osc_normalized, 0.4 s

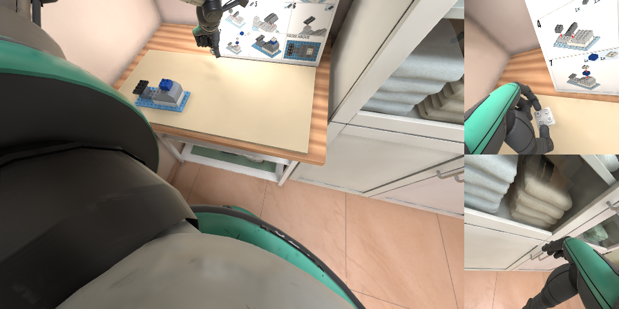R 527 -359 114, -1 0 -100, 99 -17 -1, 96, tips 15 -12 123, 21 106 124, 4 106 125, -13 107 122, -28 104 102. L 573 472 71, 1 0 -100, -51 -86 0, 16, tips 17 -25 107, 18 -67 108, 6 -45 65, -10 -42 58, -21 -41 52. Base. Camera 113 39 465, 32 30 -90, 56 -82 -8

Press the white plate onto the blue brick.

[0.000, 0.000, 0.000, 0.000, 0.000, 0.000, -1.00, 0.000, 0.000, 0.000, 0.000, 0.000, 0.000, 0.000, 0.000, 0.000, 0.000, 0.000, 0.000, 0.000, 0.000, 0.000, -0.317, 0.049, 0.327, -0.087, -0.123, -0.236, 0.98, 0.000, 0.000, 0.000, 0.000, 0.000, 0.000, 0.000, 0.000, 0.000, 0.000, 0.000, 0.000, 0.000, 0.000, 0.000, 0.000, 0.000, 0.000]
